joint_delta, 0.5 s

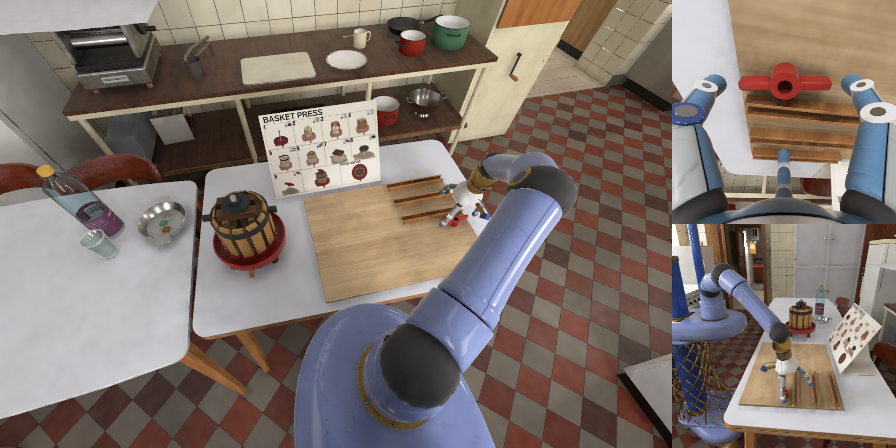R joints 58 68 25 67 -20 43 -103, 525 -405 56, 19 3 -98, 36 93 10, 136, tips 0 -76 146, 66 38 147, -66 38 147. Torso joints 580. Base. Head -13 54. Camera 11 135 834, 57 -13 -81, -22 -97 0

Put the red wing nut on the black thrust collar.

R493520496487497491501493t500506500i496498500m505498500
